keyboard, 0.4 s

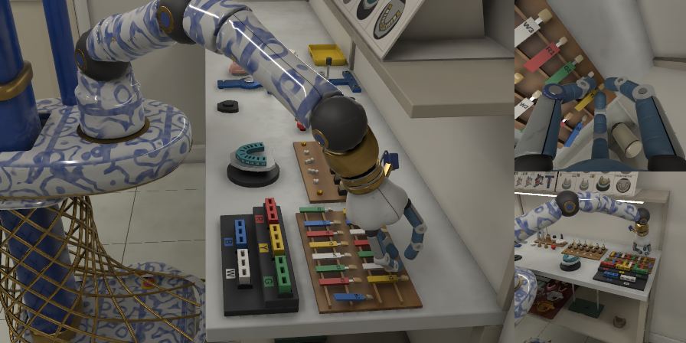R 221 546 658, 44 90 1, 46 -22 -86, 14, tips 0 -15 147, 13 8 147, -13 8 147. Base. Camera 596, 0 52 86, 100 0 0

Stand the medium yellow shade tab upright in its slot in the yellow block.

> d8 f8 s13 e2 l1
